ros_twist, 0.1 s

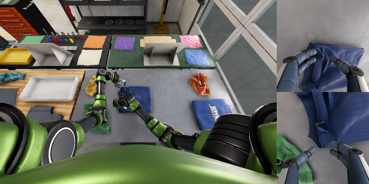R 371 154 879, 6 6 -100, -12 -99 -6, 35, tips 0 -26 145, 12 25 147, -12 25 146. L 597 156 879, 4 -32 -95, 9 -94 33, 34, tips 0 26 146, 12 -25 146, -12 -25 147. Base. Head 0 62. Camera 99 2 1683, 47 0 -88, 0 -100 0

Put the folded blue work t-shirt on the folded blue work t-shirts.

right_twist: {linear: {x: 0.003, y: -0.143, z: 0.045}, angular: {x: 0.06, y: -0.13, z: 0.03}}
right_gripper: {position: 0.034}
right_thumb: {thumb_x: 0.000, thumb_y: 0.000, thumb_z: 0.000}
right_index: {index_x: 0.000, index_y: 0.000, index_z: 0.000}
right_middle: {middle_x: 0.000, middle_y: 0.000, middle_z: 0.000}
left_twist: {linear: {x: -0.006, y: -0.138, z: 0.030}, angular: {x: 0.13, y: -0.09, z: 0.02}}
left_gripper: {position: 0.035}
left_thumb: {thumb_x: 0.000, thumb_y: 0.000, thumb_z: 0.000}
left_index: {index_x: 0.000, index_y: 0.000, index_z: 0.000}
left_middle: {middle_x: 0.000, middle_y: 0.000, middle_z: 0.000}
cmd_vel: {linear: {x: 0.000, y: 0.000}, angular: {z: 0.00}}
head: {pan: 0.00, tilt: 0.00}
